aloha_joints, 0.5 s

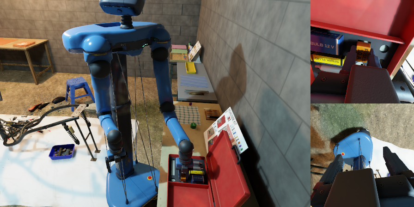R joints 18 -20 127 0 -106 2, 299 -285 95, 0 0 -100, -34 -94 0, 94. L joints -26 29 59 -1 -87 -21, 569 -11 47, 4 0 -100, -72 -69 -3, 29. Torso joints 801. Base. Camera 1003 -642 980, -64 58 -51, 66 75 2
[-0.448, 0.513, 1.033, -0.022, -1.510, -0.358, 0.31, 0.314, -0.356, 2.221, 0.002, -1.857, 0.035, 1.00, 0.801, 0.000, 0.000, 0.000]

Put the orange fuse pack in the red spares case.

[-0.467, 0.471, 1.076, -0.058, -1.461, -0.343, 0.22, 0.314, -0.355, 2.220, 0.002, -1.857, 0.035, 1.00, 0.801, 0.000, 0.000, 0.000]
